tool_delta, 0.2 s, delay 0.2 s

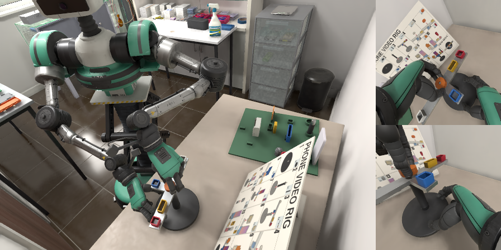R -172 690 355, 72 70 -4, 3 -9 -99, 72, tips 16 4 124, 24 90 126, 6 91 125, -10 40 66, -21 39 60. L -125 568 355, 0 100 0, -68 0 73, 26, tips 15 -25 124, 25 -67 125, 6 -66 125, -10 -40 60, -21 -39 54. Base. Camera 721, -8 68 73, 99 12 0

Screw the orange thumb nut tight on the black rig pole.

R497500503500499499502t493498500i500500500m500500500r500500500l501500499 L500499501500500537485t505461483i496520492m499517492r500499498l500499498 B500500500
